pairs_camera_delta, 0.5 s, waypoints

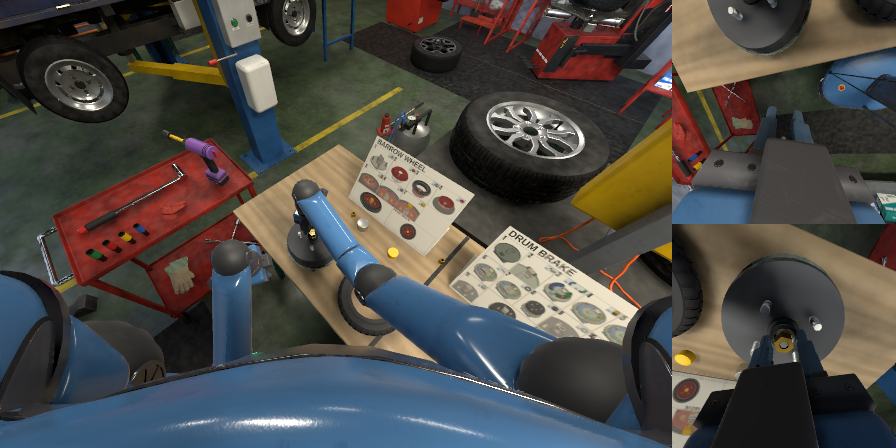R -85 29 871, 0 53 85, -95 -27 17, 36. L -209 136 710, 2 30 95, 33 90 -29, 23. Base. Camera 892, 0 -53 -85

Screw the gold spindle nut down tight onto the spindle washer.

R: position x=+0 y=+0 z=+0 rotation rx=+0.1 ry=-1.2 rz=-1.8 grip=-36 | L: position x=+0 y=+0 z=+0 | base forward=+0 left=+0 turn_left=+0.0
